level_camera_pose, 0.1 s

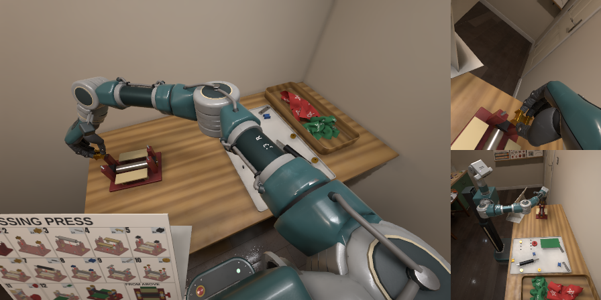R -424 437 329, 0 100 1, -96 0 -29, 15, tips 15 33 124, 20 63 126, 3 62 125, -11 69 123, -27 78 111. Base. Head -23 52. Camera 1387, 0 79 61, 100 0 0
R394609332500600501404500471015t500500500i500500500m500500500r500500500l500500500 B500500500 E500500

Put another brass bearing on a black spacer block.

R392616331499600501405499469001t501510497i500495499m500495498
